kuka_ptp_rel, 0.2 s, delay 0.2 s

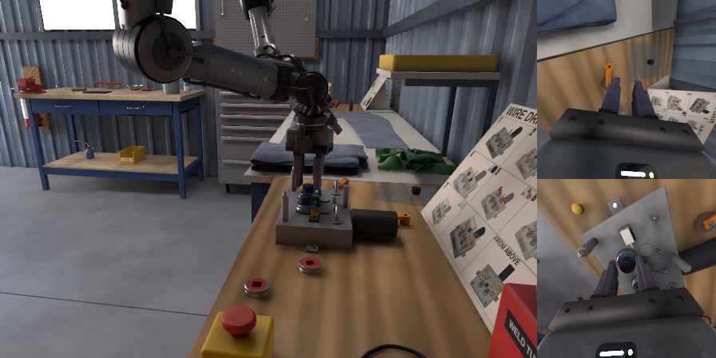R joints -7 -5 -54 84 53 -79 106, 253 35 87, 0 0 -100, 96 -27 0, 33. L joints -2 62 -72 118 36 -45 -57, 305 273 157, 62 0 -79, 74 -35 58, 24. Torso joints 715. Base. Camera 291 -775 359, -15 94 -31, 99 16 0

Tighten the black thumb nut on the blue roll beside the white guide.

R: PTP_REL {A1 0.86, A2 2.79, A3 -1.20, A4 1.65, A5 -9.17, A6 -1.72, A7 -10.67}
